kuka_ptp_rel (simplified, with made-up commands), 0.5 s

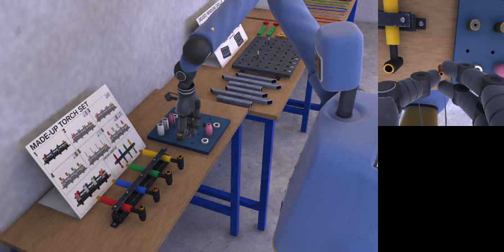R joints 133 25 -113 125 -68 28 -88, 587 -54 107, 3 -4 -100, 8 -100 5, 0, tips 0 -12 176, 15 9 178, -15 6 176. Torso joints 506. Base. Camera -79 963 998, 45 -68 -58, -86 -52 -5

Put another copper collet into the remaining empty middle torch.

PTP_REL {A1 -0.10, A2 -11.32, A3 5.28, A4 -5.06, A5 0.23, A6 2.63, A7 7.90}
